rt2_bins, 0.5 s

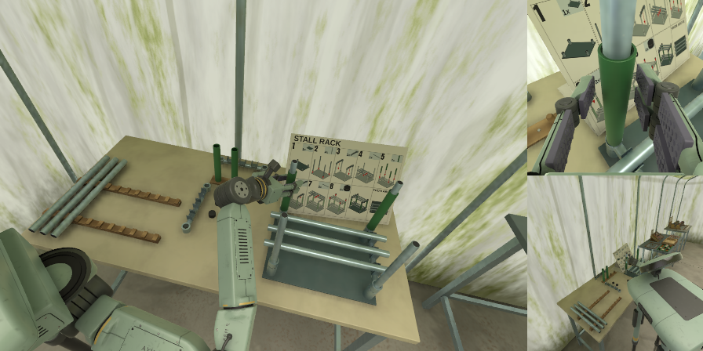R 817 -130 214, 91 -10 -41, -10 -99 1, 43. Base. Camera 312 -408 781, 57 44 -70, 67 -74 9

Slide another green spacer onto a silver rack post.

0 116 129 134 128 128 128 164 128 128 128
